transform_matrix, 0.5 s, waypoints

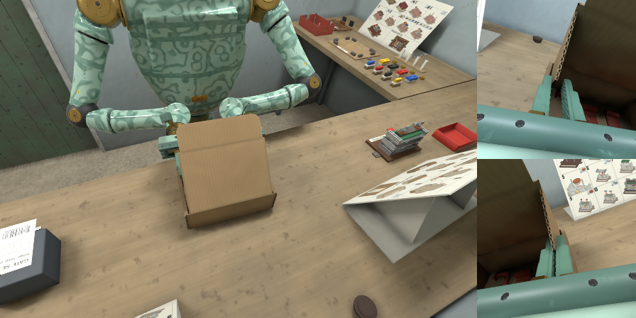R 494 -112 110, 99 -6 -12, -7 -100 -6, 2. L 493 98 97, 98 5 -16, 7 -99 8, 16. Base. Camera 916 -122 624, -62 24 -74, 30 95 6
right matrix: 0.117 -0.068 0.991 0.494 -0.071 -0.996 -0.060 -0.112 0.991 -0.064 -0.121 0.110; gripper: 0.002
left matrix: 0.159 0.069 0.985 0.493 0.091 -0.994 0.055 0.098 0.983 0.081 -0.164 0.097; gripper: 0.016
base: 0.000 0.000 0.000

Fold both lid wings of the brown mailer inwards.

right matrix: 0.137 -0.061 0.989 0.494 -0.073 -0.996 -0.051 -0.111 0.988 -0.066 -0.141 0.107; gripper: 0.000
left matrix: 0.182 0.004 0.983 0.446 0.034 -0.999 -0.002 0.141 0.983 0.034 -0.182 0.100; gripper: 0.039
